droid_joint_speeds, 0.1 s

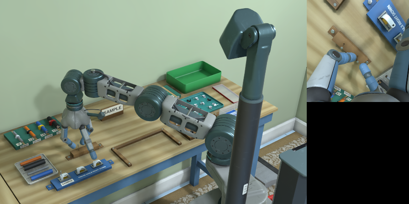R joints 14 -52 68 24 -14 88 -43, 637 318 56, 0 0 -100, -7 100 -1, 18, tips 0 -19 158, 124 0 138, 0 18 158, -124 0 138. Torso joints 472. Base. Camera -676 833 1091, 72 -46 -52, -53 -85 3

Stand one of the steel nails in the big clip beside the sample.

[0.01, -0.02, 0.01, -0.02, 0.00, 0.01, 0.01, 0.89, 0.000, 0.000, 0.000, 0.000, 0.000, 0.000, 0.000, 0.000, 0.000, 0.000, 0.000, 0.000, 0.000, 0.000, 0.000, 0.00]
